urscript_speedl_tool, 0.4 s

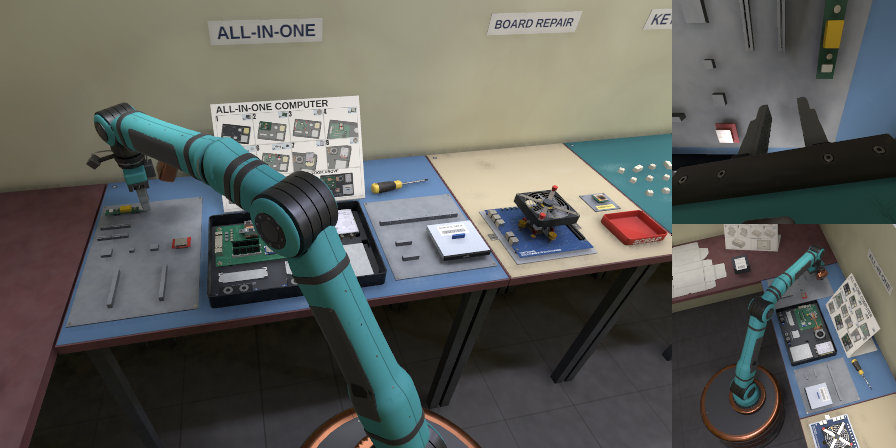R -483 709 898, 1 100 -1, -42 1 91, 32. Camera 786, 2 65 76, 100 -3 0

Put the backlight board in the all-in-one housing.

speedl(in_tool([0.105, 0.114, 0.039, -0.01, -0.01, 0.35]), a=5)
rq_move(181)
